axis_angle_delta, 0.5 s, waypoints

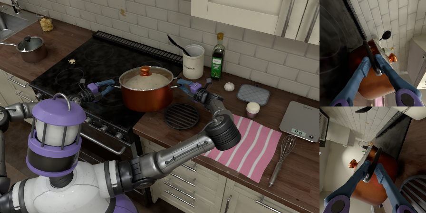R 491 -533 156, 88 47 -10, -6 -10 -99, 12. L 590 -201 157, 48 -87 -12, 0 -13 99, 12. Camera -495 -273 1056, 69 -10 -72, -22 -97 -7

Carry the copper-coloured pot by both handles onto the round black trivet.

right position: -14.6 -12.3 0.7; rotation: -0.18 -0.34 -0.92 5.0; gripper: 0.0
left position: -11.9 -13.2 0.7; rotation: -0.21 -0.38 -0.90 6.1; gripper: 0.0
